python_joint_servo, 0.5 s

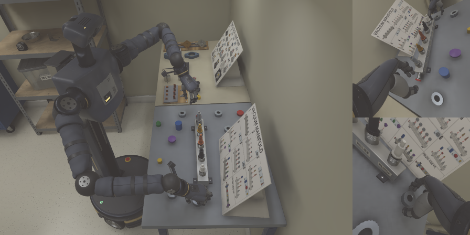R joints 57 44 -61 74 73 -51 -10, 656 -265 24, 0 0 -100, 85 53 0, 58, tips 15 10 124, 23 83 126, 6 84 125, -10 40 66, -21 39 60. L joints 96 72 -100 129 68 -54 35, 458 219 154, 0 0 -100, -87 49 0, 32, tips 15 -23 124, 24 -70 126, 7 -70 125, -10 -40 66, -22 -39 60. Torso joints 713. Base. Camera 833 -791 1062, -30 65 -69, 93 35 -7
right.servo_j([0.996, 0.770, -1.061, 1.288, 1.268, -0.895, -0.175])
right.gripper.move(0.058)
right.move_thumb(0.015, 0.010, 0.124)
right.move_index(0.023, 0.083, 0.126)
right.move_middle(0.006, 0.084, 0.125)
right.move_ring(-0.010, 0.040, 0.066)
right.move_little(-0.021, 0.039, 0.060)
left.servo_j([1.674, 1.256, -1.740, 2.258, 1.194, -0.939, 0.615])
left.gripper.move(0.032)
left.move_thumb(0.015, -0.023, 0.124)
left.move_index(0.024, -0.070, 0.126)
left.move_middle(0.007, -0.070, 0.125)
left.move_ring(-0.010, -0.040, 0.066)
left.move_little(-0.022, -0.039, 0.060)
torso.move(0.713)
base.move(0.000, 0.000, 0.000)

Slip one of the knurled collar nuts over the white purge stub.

right.servo_j([0.990, 0.768, -1.061, 1.281, 1.266, -0.887, -0.179])
right.gripper.move(0.050)
right.move_thumb(0.015, 0.016, 0.124)
right.move_index(0.023, 0.080, 0.126)
right.move_middle(0.006, 0.079, 0.125)
right.move_ring(-0.010, 0.040, 0.065)
right.move_little(-0.022, 0.039, 0.059)
left.move_little(-0.021, -0.039, 0.059)
